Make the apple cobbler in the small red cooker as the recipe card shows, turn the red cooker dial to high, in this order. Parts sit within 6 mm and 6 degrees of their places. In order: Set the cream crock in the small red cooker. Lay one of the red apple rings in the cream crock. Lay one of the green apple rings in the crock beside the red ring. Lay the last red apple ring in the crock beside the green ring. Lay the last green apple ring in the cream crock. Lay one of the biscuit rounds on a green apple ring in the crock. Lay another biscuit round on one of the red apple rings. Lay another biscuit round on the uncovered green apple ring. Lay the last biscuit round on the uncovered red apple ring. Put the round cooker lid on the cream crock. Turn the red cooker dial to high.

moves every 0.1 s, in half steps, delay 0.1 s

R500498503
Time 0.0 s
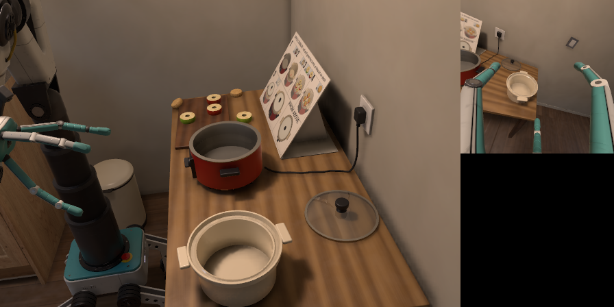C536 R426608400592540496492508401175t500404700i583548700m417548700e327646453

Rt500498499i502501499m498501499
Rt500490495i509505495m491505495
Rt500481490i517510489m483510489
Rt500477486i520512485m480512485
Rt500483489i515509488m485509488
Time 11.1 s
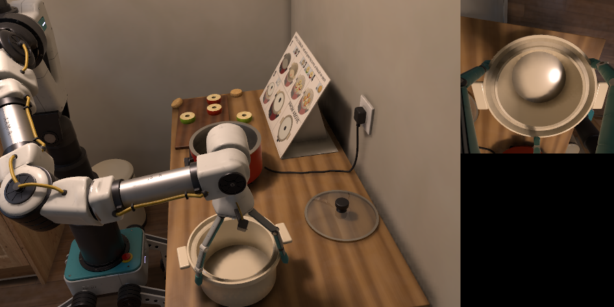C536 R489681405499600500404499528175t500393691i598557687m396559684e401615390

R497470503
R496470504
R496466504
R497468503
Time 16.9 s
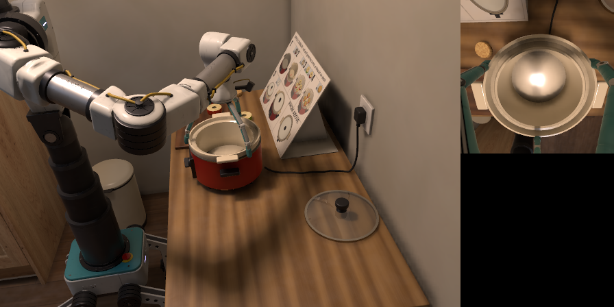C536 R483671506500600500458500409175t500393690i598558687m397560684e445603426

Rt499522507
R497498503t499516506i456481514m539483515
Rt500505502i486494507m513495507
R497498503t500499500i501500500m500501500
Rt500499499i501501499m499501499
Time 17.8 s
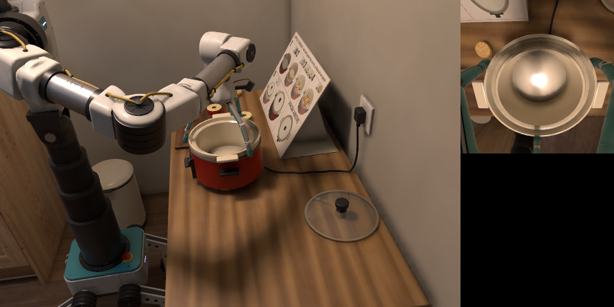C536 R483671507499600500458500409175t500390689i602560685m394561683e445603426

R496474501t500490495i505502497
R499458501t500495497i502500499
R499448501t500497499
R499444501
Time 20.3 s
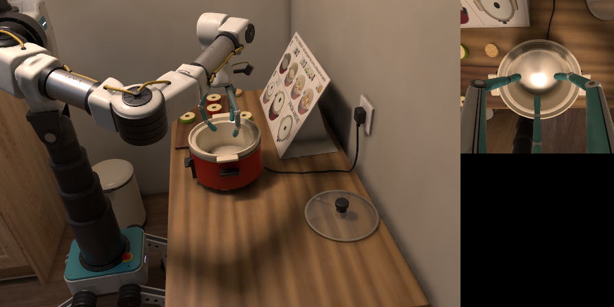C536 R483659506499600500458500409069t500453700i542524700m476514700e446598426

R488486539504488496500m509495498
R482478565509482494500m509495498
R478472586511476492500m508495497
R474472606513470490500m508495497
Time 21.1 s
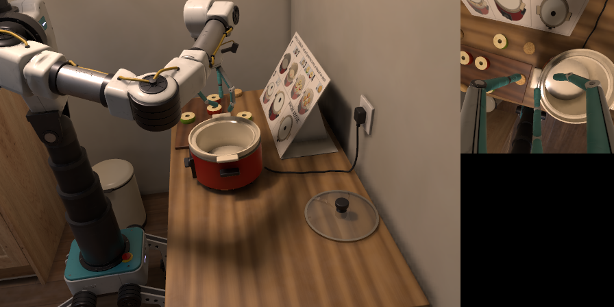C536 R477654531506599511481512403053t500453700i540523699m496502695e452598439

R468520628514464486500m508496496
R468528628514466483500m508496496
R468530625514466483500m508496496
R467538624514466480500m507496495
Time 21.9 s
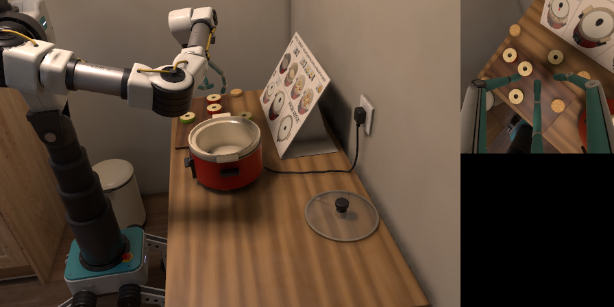C536 R468664575515594530525526407062t500453700i540523699m516491683e455606465

R472566611512468478500m507496494
R473566601510470479500m507496494
R476564590510474479500m506496494
R481554572507478482500m506496494
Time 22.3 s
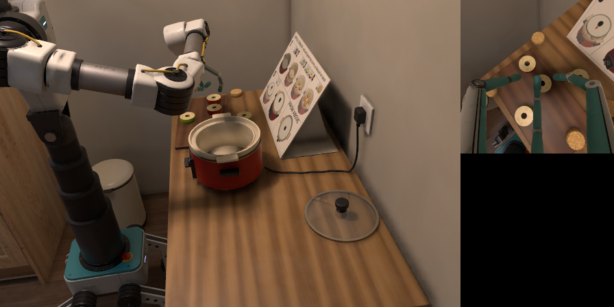C536 R463676597521589540548527416070t500453700i540523699m526485675e453612478

R484544555506484486500m506496494
R491526534504490490500m505497494
Rm504498495
R497502506501498499500m502499496
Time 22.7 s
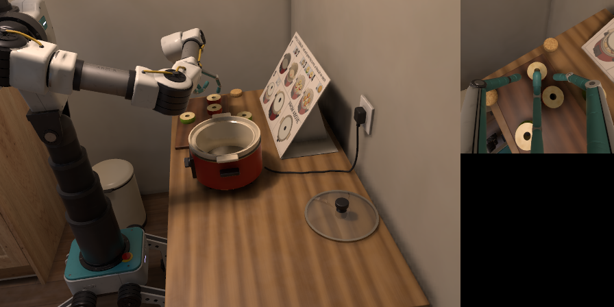C536 R461683606524586545557525422075t500453700i540523699m533481667e451616484

Rm502499496
hold
R499500501m501499497
R503514509m501500497
R505528517m501500497
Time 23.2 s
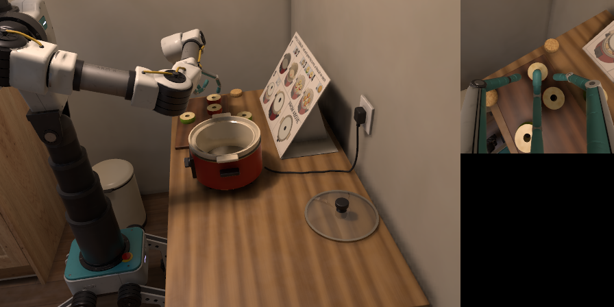C536 R461684607523586546558526422077t500453700i540523699m535479661e451617485

R508544526m501500497
R511548528m501499497
R511544526m501499497
R510536521m501500497
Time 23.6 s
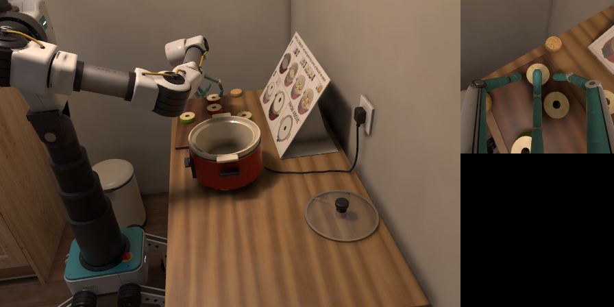C536 R462691610523586546558526422078t500453700i540523699m537479657e449619488

R507528516m500500497
R504520513m500500497
R500512508m500500497
Rm501499497
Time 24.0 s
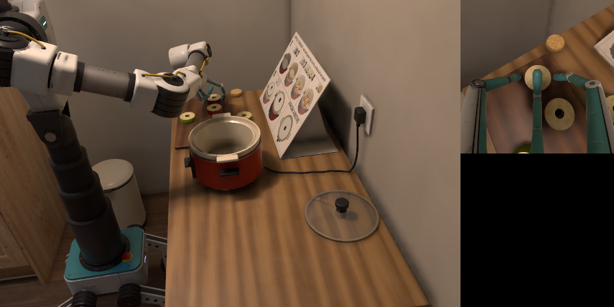C536 R464696613523586546558526422078t500453700i540523699m537479653e447622491

Rm501499496
hold
Rm500500497
Rm500500497
Rm500500497
R499500501m500500497
Rm500500497
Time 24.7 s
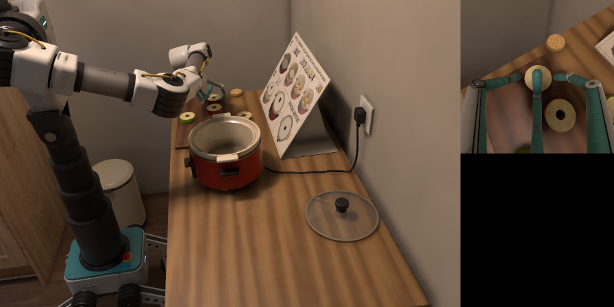C536 R464696613523586546558526422079t500453700i540523699m539478644e447622491

Rm500500497
Rm500500497
Rm500500497
Rm500500496
hold
Rt500508500i494496501m500500497
Rm500500497
Rt500508500i493496500m500500496
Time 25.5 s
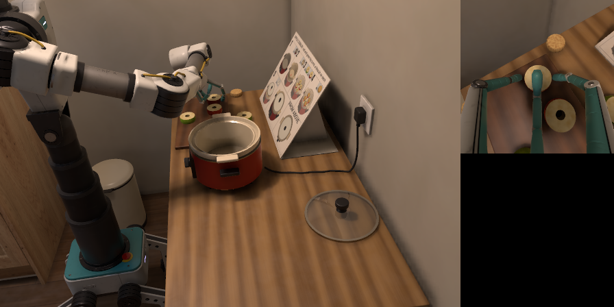C536 R464696613523586546558526422074t500458700i537521700m539477636e447622491

Rt500507500i492496500m500500497
Rt500508500i491495499m500500497
Ri493494499m500500497
Rt500505499m500500496
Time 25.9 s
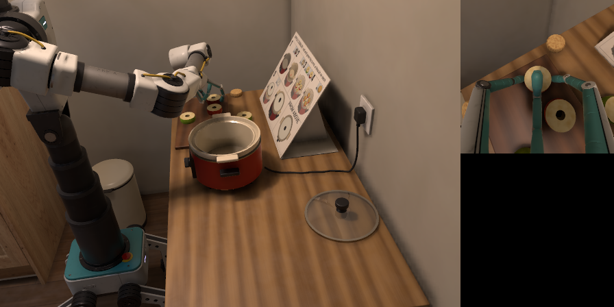C536 R464696613523586546558526422069t500462700i534522700m539478632e447622491

hold
Rm500500497
Rm500500497
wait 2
R500480500497494500500
R500460497494488500500
R503436483493478501500
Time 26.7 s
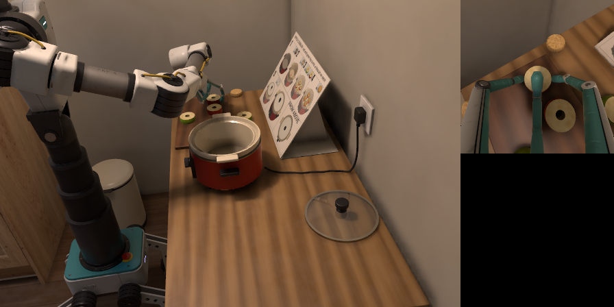C536 R464696613523586546558525423069t500462700i534521700m539478626e447622491

R505426465492472500500
R511422439490464501500
R513422418490460501500
R516428401491456503500
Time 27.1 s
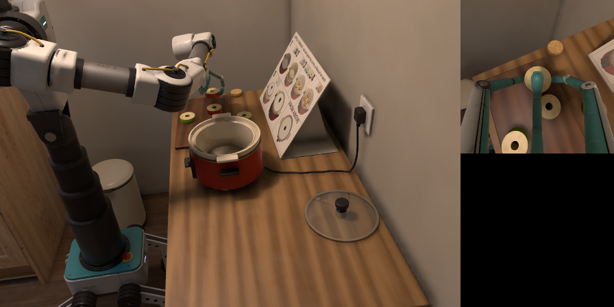C536 R465687609518588545567522429069t500462700i533522700m539478626e451615486

R516434390491456503500
R519440384493456504500
R519444381493456504500
R520448380496456504500
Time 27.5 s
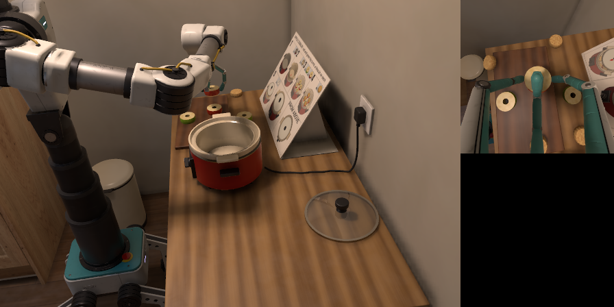C536 R467674590505590543584520450069t500462700i533522700m539478626e455608470

R519452379497456503500
R517456377497458503500
R517458377499458504500
R519458379500458506500
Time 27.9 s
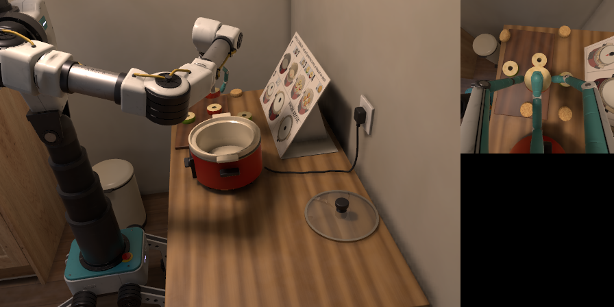C536 R470666568493591541594520473069t500462700i533522700m539478626e454605453

R517460377501458504500
R519460376501460504500
R519460376504460504500
R519460376504460504500
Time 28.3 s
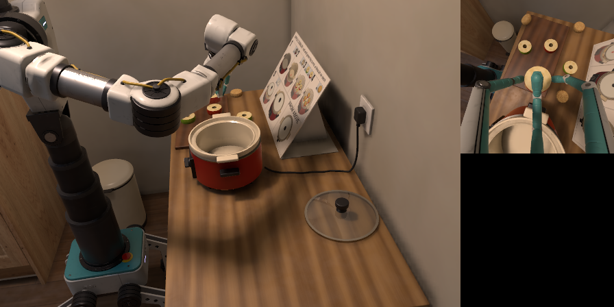C536 R473659547481590538597522496069t500462700i533522700m539478626e451602438

R519462376506460506500
R517464377507460504500
R517470380508460506500
R513502393508464506500
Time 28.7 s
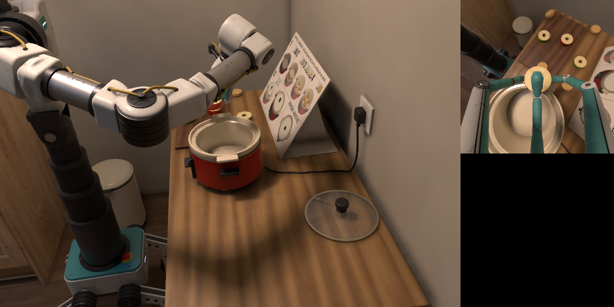C536 R476652525470588536595525520069t500462700i533522700m539478626e446600428

R507540412507468504500
R497584448
R490610481501490501500
R486622503
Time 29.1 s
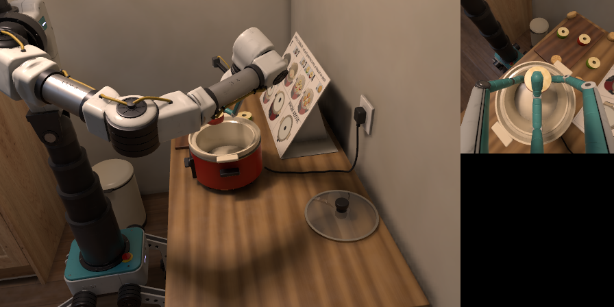C536 R478657508461586534589525539069t500462700i533522700m539478626e443602422

R486622511
R487610510499500499500
R489592508e493532510
R491568508
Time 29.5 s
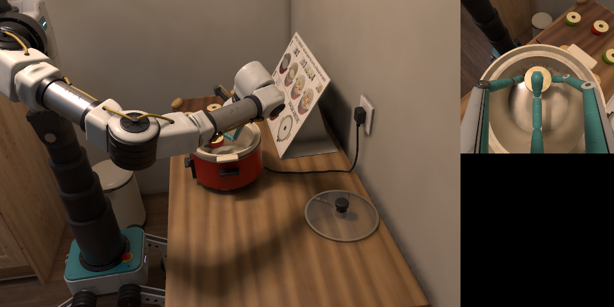C536 R476675509460585533588526540069t500462700i533522700m539478626e441611423

R493546507
R496526504
hold
hold
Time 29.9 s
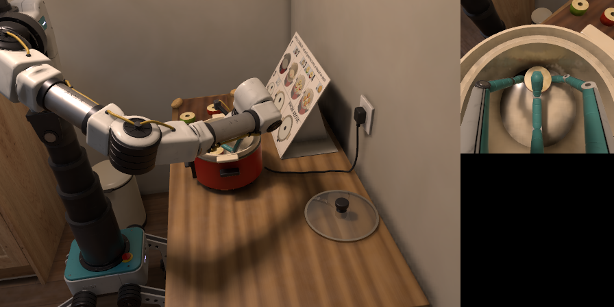C536 R475688510460586533588526540069t500462700i533522700m539478626e440614425

hold
hold
Rt500491500i508504500m499500497
Rt500490501i509505501
Rt500490501i509506501m500501497
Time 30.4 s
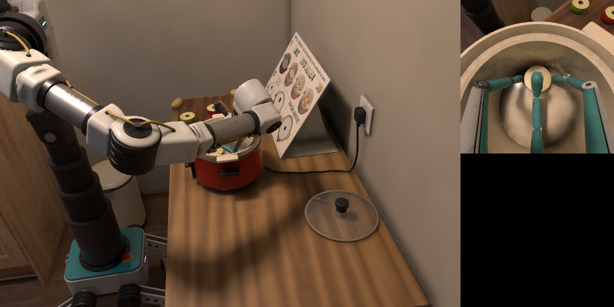C536 R475688510460586533588526540075t500457700i537523700m538478624e440614425

Rt500496499i503501499
Rt500500499i499498499m500500499
Rt500502499i498497499
Rt500502500
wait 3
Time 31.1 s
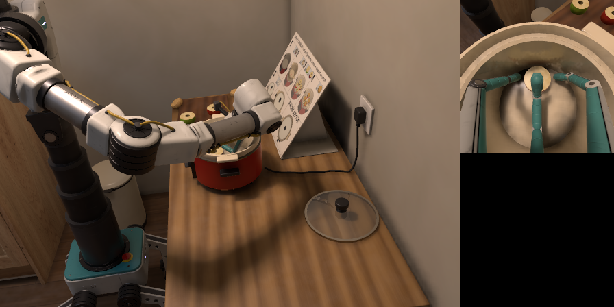C536 R475688510460586533588526540079t500453700i541524700m538478622e440614425

R499478501
R501454499
R504422496
R506400494
R506382497500502500500
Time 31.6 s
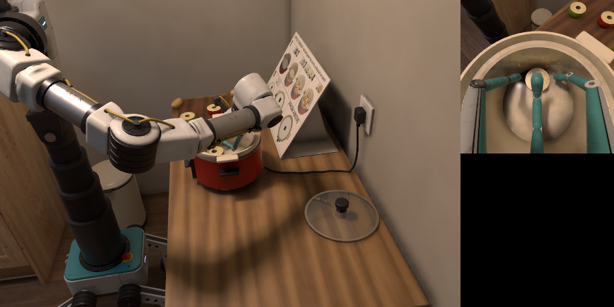C536 R476682509461586533588525540079t500453700i541524700m538478622e440612424

R501372504499504499500
R487378527496514499500
R470394552493526498500
R452428577492536497500
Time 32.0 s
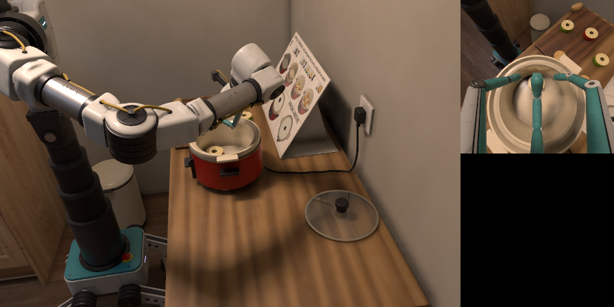C536 R476662510462586533590525537079t500453700i541524700m538478622e442604421

R442462593493544496500
R434494598493546496500e504498504
R432512602494548497500
R432524602497546497500
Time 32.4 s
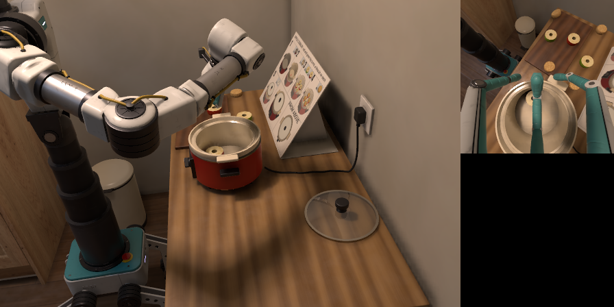C536 R468654524473589537596524513079t500453700i541524700m538478622e443601422

R432532602497548497500
R431538601500548497500
R434542598501548499500
R435548597504548499500
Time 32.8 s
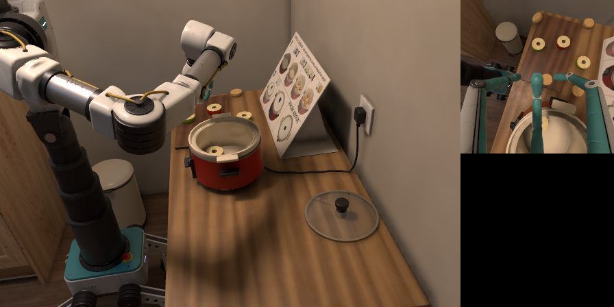C536 R458659541486590540597522485079t500453700i541524700m538478622e446603427

R436552592504548499500
R439560590506548497500
R444564585507546499500
R448568578508544500500
